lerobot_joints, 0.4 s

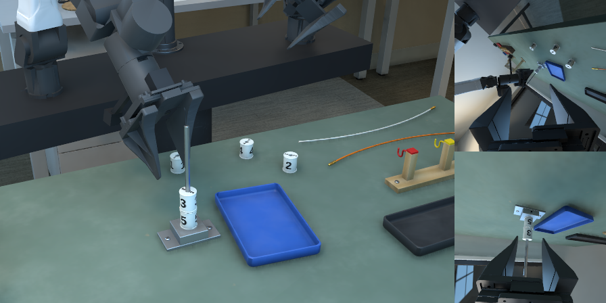R joints 11 5 135 -7 92 3, 447 -227 95, 72 11 -68, -13 99 2, 47. L joints 22 -28 149 3 49 23, 266 83 197, 34 -84 -43, 51 54 -67, 75. Camera 1138 -552 555, -74 45 -50, 51 86 1
{"right_j1.pos": 11.2, "right_j2.pos": 4.8, "right_j3.pos": 135.3, "right_j4.pos": -7.0, "right_j5.pos": 92.1, "right_j6.pos": 3.3, "right_grip.pos": 63, "left_j1.pos": 22.1, "left_j2.pos": -28.0, "left_j3.pos": 148.9, "left_j4.pos": 3.5, "left_j5.pos": 49.4, "left_j6.pos": 23.5, "left_grip.pos": 100}

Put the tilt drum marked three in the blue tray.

{"right_j1.pos": 11.0, "right_j2.pos": 8.5, "right_j3.pos": 136.6, "right_j4.pos": -16.5, "right_j5.pos": 91.3, "right_j6.pos": 1.9, "right_grip.pos": 63, "left_j1.pos": 22.1, "left_j2.pos": -28.0, "left_j3.pos": 148.9, "left_j4.pos": 3.5, "left_j5.pos": 49.4, "left_j6.pos": 23.5, "left_grip.pos": 100}
